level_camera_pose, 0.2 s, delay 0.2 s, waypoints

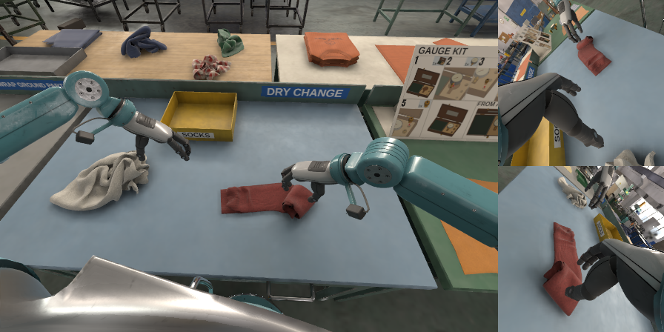R 132 470 270, -2 100 3, -84 -3 55, 52, tips 15 13 125, 21 80 126, 4 80 126. L -234 434 361, -8 100 -1, -99 -8 -12, 96, tips 15 12 123, 21 -106 124, 4 -106 125. Base. Head 15 53. Camera 1395, 0 80 60, 100 0 0
R533618317498600503416497555052t500500500i500500500m500500500 L441609340492600499401492488096t500500500i500500500m500500500 B500500500 E500500

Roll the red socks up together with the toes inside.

R538618314486598513428481566052 L442609340492600498401492488096 E499500
